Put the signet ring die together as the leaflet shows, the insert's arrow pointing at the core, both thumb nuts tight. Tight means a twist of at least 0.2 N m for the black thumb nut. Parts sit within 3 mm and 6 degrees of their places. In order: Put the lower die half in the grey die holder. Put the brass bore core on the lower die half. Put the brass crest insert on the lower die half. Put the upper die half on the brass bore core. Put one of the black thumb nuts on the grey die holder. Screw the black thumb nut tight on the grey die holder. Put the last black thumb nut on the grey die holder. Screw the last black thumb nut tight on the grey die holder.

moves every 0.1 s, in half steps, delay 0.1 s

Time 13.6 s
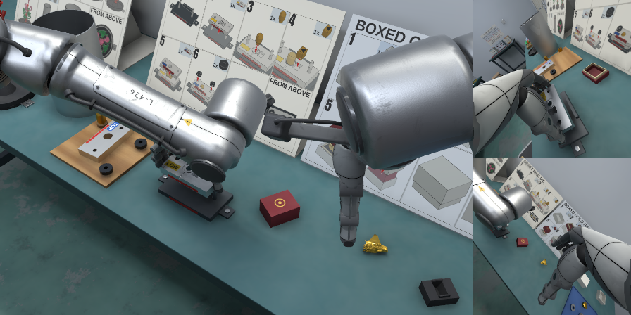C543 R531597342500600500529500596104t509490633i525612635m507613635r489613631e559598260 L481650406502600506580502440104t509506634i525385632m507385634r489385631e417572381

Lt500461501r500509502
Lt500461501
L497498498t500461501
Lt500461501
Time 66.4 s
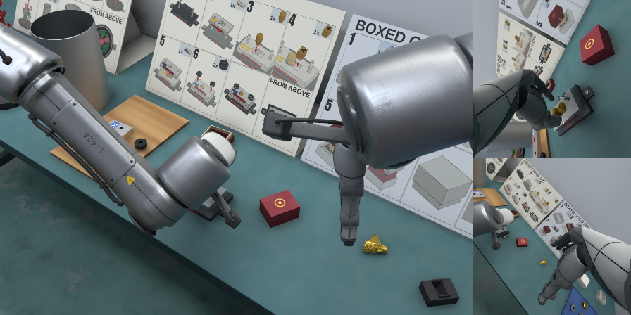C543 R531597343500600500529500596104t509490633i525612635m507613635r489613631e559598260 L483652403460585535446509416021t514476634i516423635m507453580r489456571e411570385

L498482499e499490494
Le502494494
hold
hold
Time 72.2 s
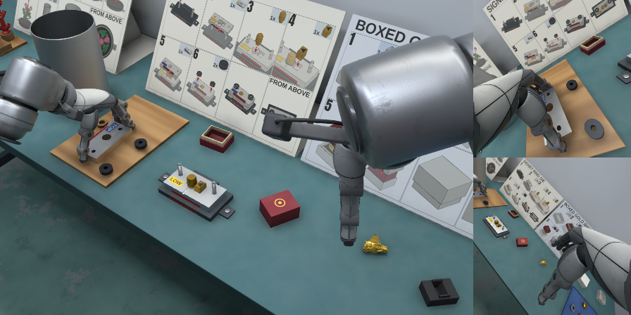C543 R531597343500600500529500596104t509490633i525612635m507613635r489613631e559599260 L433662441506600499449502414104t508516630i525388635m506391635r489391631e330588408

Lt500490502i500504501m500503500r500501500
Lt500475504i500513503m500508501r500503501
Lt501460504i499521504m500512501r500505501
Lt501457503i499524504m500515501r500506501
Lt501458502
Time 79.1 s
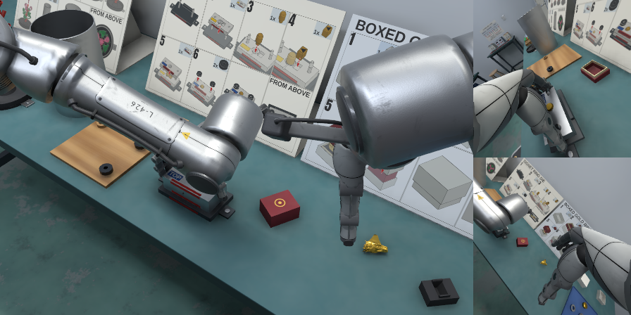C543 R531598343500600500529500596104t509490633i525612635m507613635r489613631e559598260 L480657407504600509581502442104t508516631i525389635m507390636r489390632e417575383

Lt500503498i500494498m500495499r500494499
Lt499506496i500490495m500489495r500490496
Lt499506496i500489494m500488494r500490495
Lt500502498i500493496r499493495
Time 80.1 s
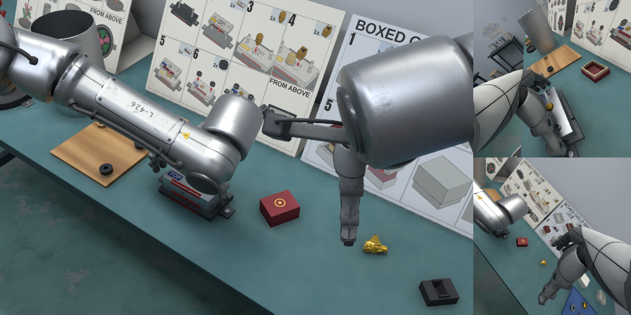C543 R531597343500600500529500596104t509490633i525612635m507613635r489613631e559598260 L480657407504600509581502442104t508520627i525378629m507377629r488377626e417575383

L497454498
L497452498
L497464498
L498482499
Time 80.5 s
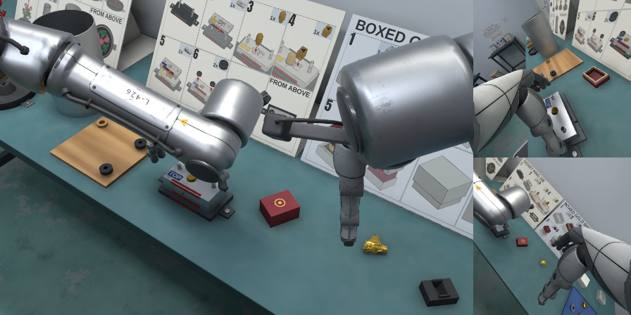C543 R531597343500600500529500596104t509490633i525612635m507613635r489613631e559598260 L480649407504599509582502442104t508520627i525378629m507377629r489377626e415571382

hold
hold
hold
Li499500500m499502500
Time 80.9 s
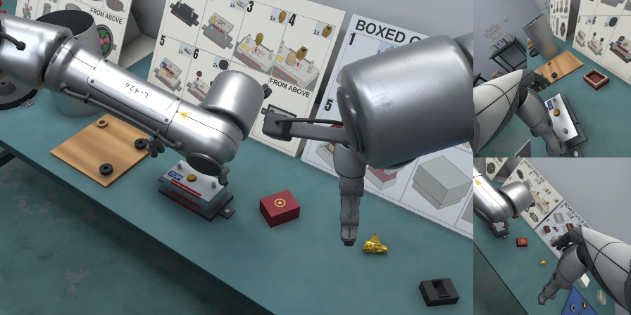C543 R531598343500600500529501596104t509490633i525612635m507613635r489613631e559598260 L480647407504600509582502442104t508520627i525378629m507377629r489377626e415570381

Lt500498502i497502502m499518502r500509502
Lt501494504i494506504m498554489r499543500
Lt501492505i493509505m499566467r499569477
Lt501491505i494508504m501552453r500564452
Lm501524463r502536449
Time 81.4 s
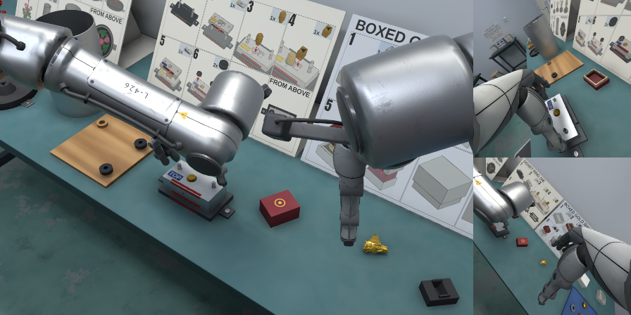C543 R531597343500600500529500596104t509490633i525612635m507613635r489613631e559598260 L480647407504600509582502442093t508515631i520383632m505429618r487421624e415570381

Lt500497501m501507482
Lm501502494
Lr500500496
L492490502t501495501i500504501r500500498
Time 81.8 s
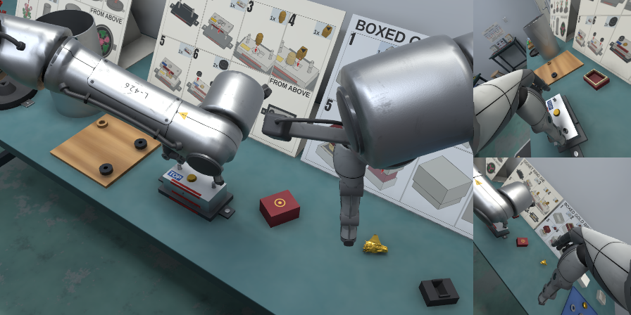C543 R531597343500600500529500596104t509490633i525612635m507613635r489613631e559598260 L480647407504600509582502442072t509509633i516389635m506453581r489457574e415570381

L482476503t501492501i500507501
L468470506500508500500t502489500i500509500
L455476511497520501500t502490500i500506499e451468516
L445486515497530501500t502490500i500504498
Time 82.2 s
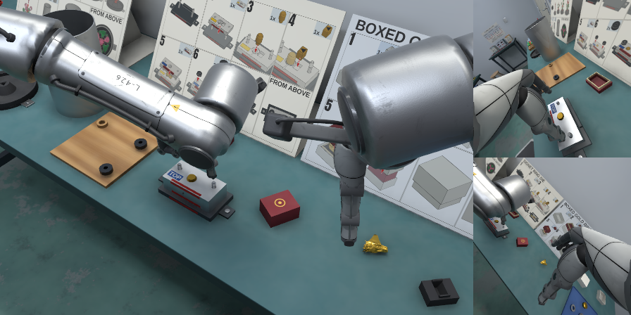C543 R531598343500600500529501596104t509490633i525612635m507613635r489613631e559598260 L478644408504599509581502442062t510503634i516397637m507453581r489457572e411567382

L441490514496536502500t502491500i500505499
L441494514496538502500t502490500i500507500
L441496514498538503500t502489500i500509500
L438498515498536503500t502490500i500510500
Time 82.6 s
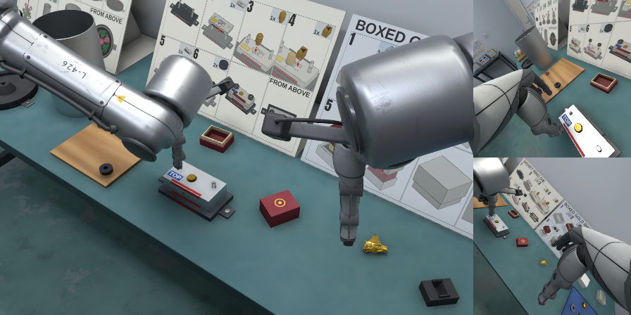C543 R531597343500600500529500596104t509490633i525612635m507613635r489613631e559599260 L466642411505600506563501422044t512489634i516405635m507453581r489457572e396560388

L438498515496536502500t502491500i500511500
L440500516496538502500t500502500i500501500
L441502514499538502500t500493499i501509499m500500498r500500498e418496521
L441504514499538502500t500504500i500502500m500500499r501500500e418498516
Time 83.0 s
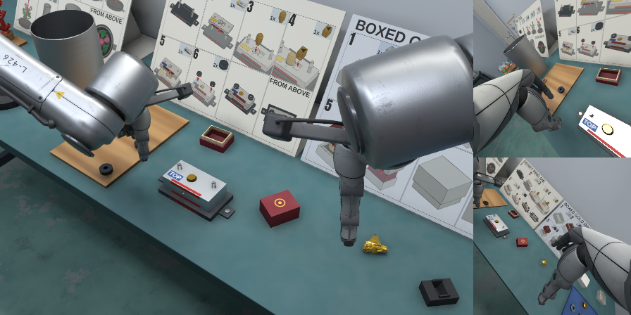C543 R531597343499600500529500596104t509490633i525612635m507613635r489613631e559599260 L454642415504600503540501408028t514479634i516417635m507453581r489457572e379558394

L441506514498538503500t500499500i499505500
L441512514498538503500t499500500i500501500m500500501r500500501
L444520514498536503500t501484497i501515497m500500499r499500498
L455528511499534502500t500500501i500501500m500500501r499500500
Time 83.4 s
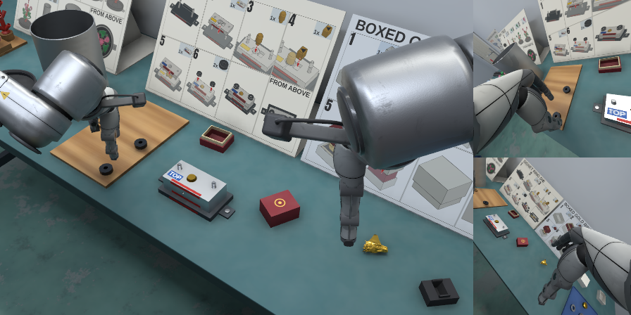C543 R531597343499600500529500596104t509490633i525612635m507613635r489613631e559599260 L442643418502600501513500401027t514480634i516421635m507453580r490457571e361559398

L471536505499532502500t500500501i500499500
L485538502499526502500t499506501i499493501
L493534500499516502500
L497524501500508500500
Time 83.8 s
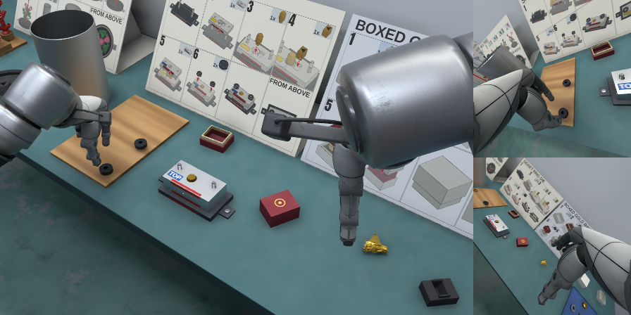C543 R531597343500600500529500596104t509490633i525612635m507613635r489613631e559599260 L435650419500600500492500400022t514476634i517424635m507453580r489457571e349565401

L498510499
L497502498
hold
hold
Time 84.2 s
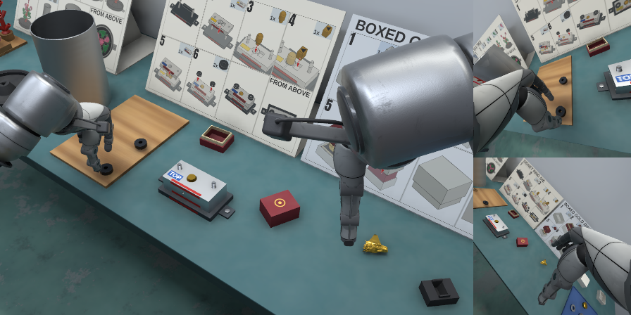C543 R531598343500600500529500596104t509490633i525612635m507613635r489613631e559599260 L435654420500600500486500401023t514477634i516422635m507453580r489457571e349568403

L498506499
L497514498e509504504
L497520498500498500500
L499520497
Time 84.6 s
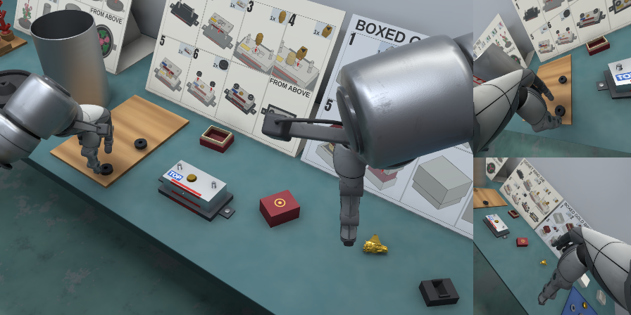C543 R531597343500600500529500596104t509490633i525612635m507613635r489613631e559599260 L435655420500600500486500401023t514477634i516422635m507453580r489457571e349568403

L498522499
L496518500
L496514500
L497508498
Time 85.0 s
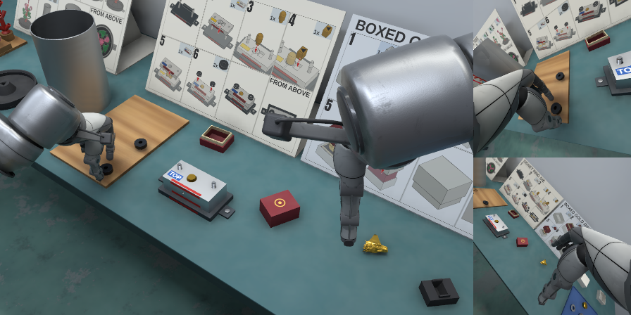C543 R531598343500600500529500596104t509490633i525612635m507613635r489613631e559599260 L435660420500600500487500401023t514477634i516422635m507453580r489457571e351571404

hold
hold
hold
L498498499t501497500i500502500
Lt501495500i500503500
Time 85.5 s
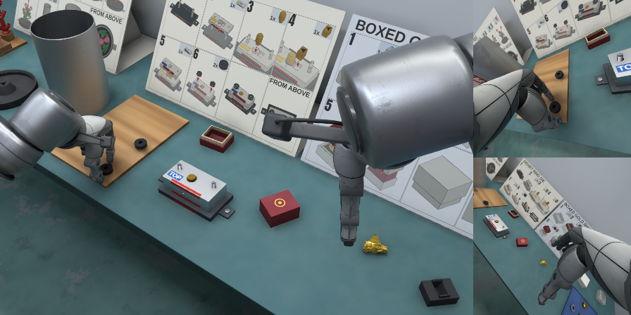C543 R531597343500600500529500596104t509490633i525612635m507613635r489613631e559599260 L435661419500600500487500401023t514477634i516422635m507453580r489457571e351572405

hold
Lt501496500i500503500
Li500503500
Lt501497500i500503500
Li500503500
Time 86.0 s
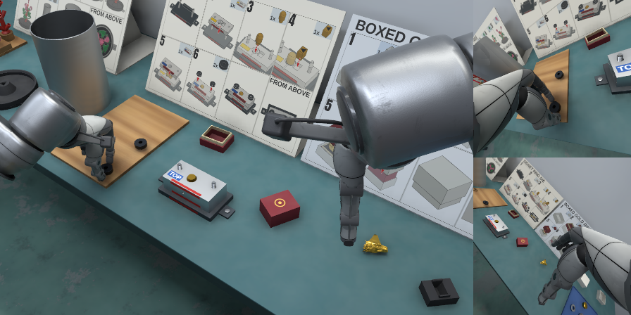C543 R531597343500600500529500596104t509490633i525612635m507613635r489613631e559599260 L435661420500600500487500401015t515471634i517426635m507453580r489457571e351572405

Lt501497500i500503500
Li500503500
Lt501497500i500503500
Lt500501500i500499500
Lt500494498i500506498m500500499r500500499
Lt501486496i502514496m500500496r501500497
Lt502480494i503520494
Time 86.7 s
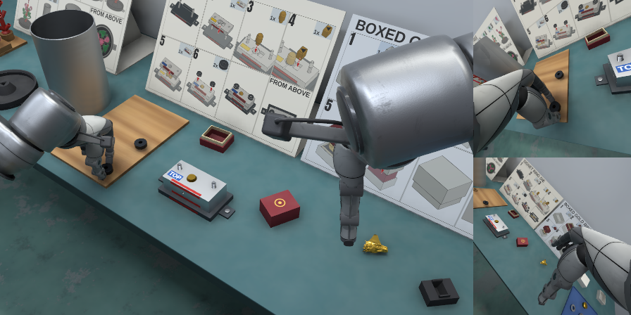C543 R531597343500600500529500596104t509490633i525612635m507613635r489613631e559599260 L435661420500600500487500401011t516468633i516429635m507453580r489457571e351571405

Lt501481494m500500496r500500497
Lt501481494m500500497r500500497
Lt501481494m500500497r500500497
Lt501481494m500500497r500500497
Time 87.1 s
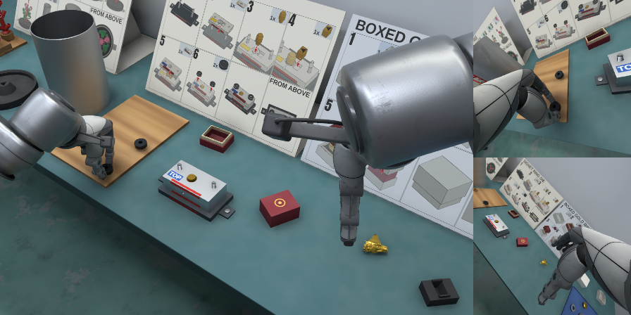C543 R531597343500600500529500596104t509490633i525612635m507613635r489613631e559599260 L435661420500600500487500401009t516467633i517431635m507453575r489457567e351572405

Lt501481494m500500497r500499497
L498488499t501481494m500500497r500499497
L498470499t501481494m500500497r500499497
L505446496500504500500t501481494m500500497
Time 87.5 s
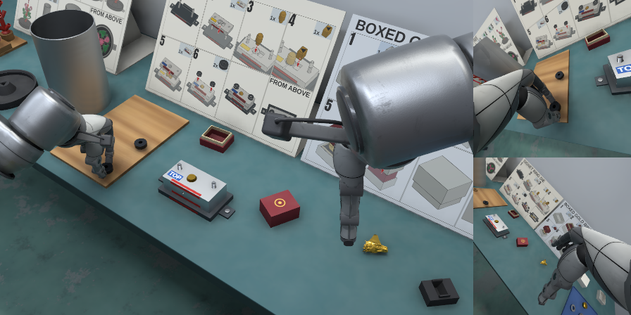C543 R531598343500600500529501596104t509490633i525612635m507613635r489613631e559599260 L435660420500600500487500401009t516467633i517431635m507453571r489456563e351571405

L518428490500512500500t501481494m500499498r500499498e496458476
L541426484500520500500t501481494m500499498e513458475
L568440475500522500500t501481494m500499499r500498499e539470484
L587460468500524500500t501481494e562484492
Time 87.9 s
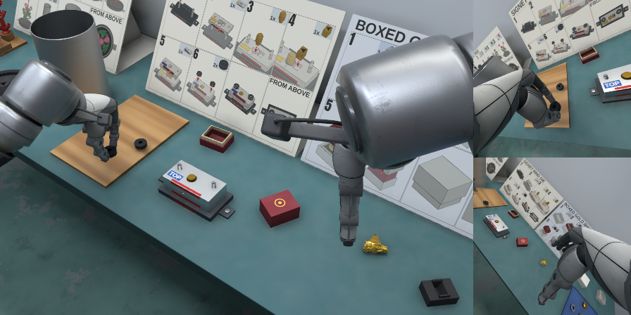C543 R531597343500600500529500596104t509490633i525612635m507613635r489613631e559599260 L439648418500600500479500402010t516467633i517431635m507452569r489455561e351563400

L595476466501524498500t501481494e575492494
L596488464501524498500t501481494
L596494464501524498500t501481494
L596498464499524497500t501481494
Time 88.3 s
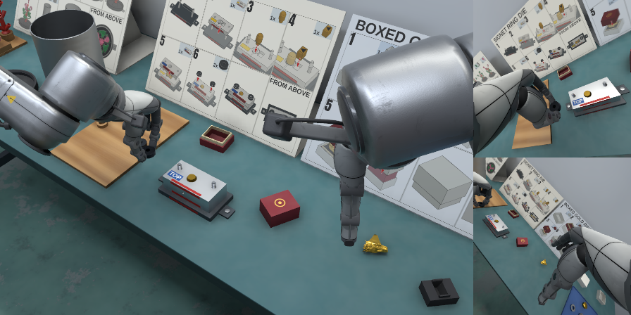C543 R531598343500600500529501596104t509490633i525612635m507613635r489613631e559599260 L462642410499600500461500408010t516467633i517431635m507452568r489453560e365561399

L596502464499524497500t501481494e578516493
L591506466499522497500t501481494e577516490
L582508469501520498500t501481494e568520491
L562516478501516498500t501481494e553526496
